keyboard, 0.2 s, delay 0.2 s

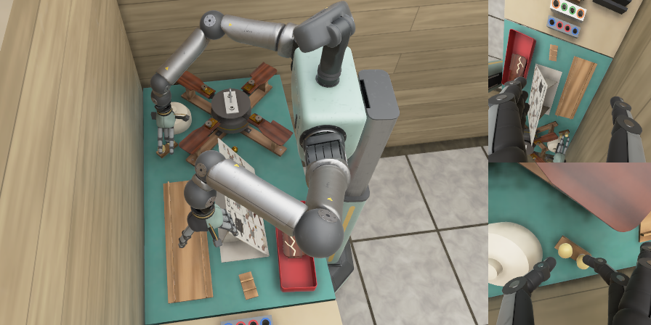R -320 1463 1126, 0 100 -2, -5 -2 -100, 42, tips 0 -31 145, 23 102 130, 0 28 147, -23 103 129. L -107 1124 511, 0 100 0, -93 0 -37, 126, tips 0 76 145, 23 -74 147, 0 -74 147, -23 -74 147. Base. Camera 1565, 0 83 56, 100 0 0

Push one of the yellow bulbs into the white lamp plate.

R> f3
